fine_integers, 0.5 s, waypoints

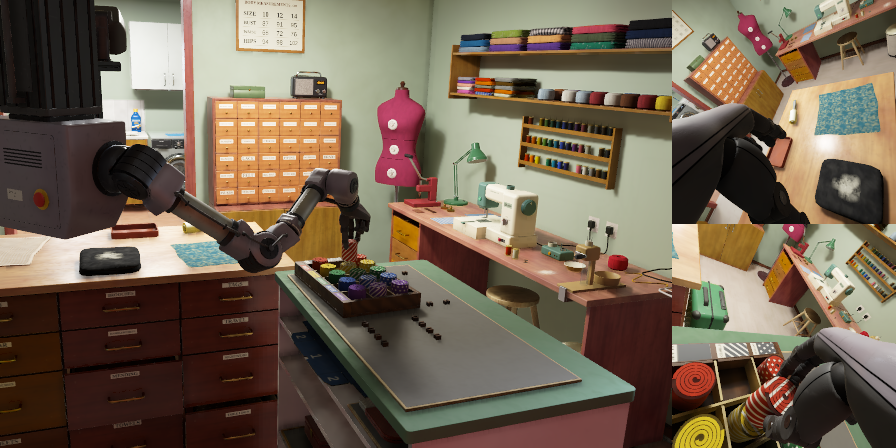R 617 -482 1044, 0 -1 -100, 100 7 0, 37, tips 15 21 124, 23 73 126, 5 73 125, -12 42 56, -28 40 51. L 416 415 1379, 0 0 -100, -100 0 0, 96, tips 15 12 123, 26 -105 124, 5 -106 125, -16 -106 122, -40 -102 103. Base. Camera -1018 -1236 1545, 87 43 -24, 45 -89 3
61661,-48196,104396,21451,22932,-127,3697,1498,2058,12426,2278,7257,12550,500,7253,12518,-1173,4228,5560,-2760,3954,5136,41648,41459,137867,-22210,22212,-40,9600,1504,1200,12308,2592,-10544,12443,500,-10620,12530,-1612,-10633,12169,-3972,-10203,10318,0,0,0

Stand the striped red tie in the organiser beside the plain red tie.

61563,-48292,104390,21422,22958,-122,2220,1622,3311,12205,2199,6582,12436,500,6675,12393,-1155,4194,5619,-2737,3961,5129,41584,41404,137794,-22215,22212,-6,9600,1502,1195,12310,2592,-10541,12444,500,-10617,12531,-1611,-10632,12169,-3972,-10202,10319,2449,3348,317
